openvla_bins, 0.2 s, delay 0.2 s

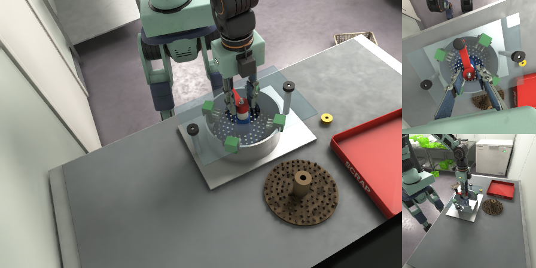R 99 -78 774, 15 59 80, 92 -37 10, 38. Base. Camera 1578, -14 -59 -80

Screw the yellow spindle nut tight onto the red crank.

127 126 125 128 128 128 87 128 128 128
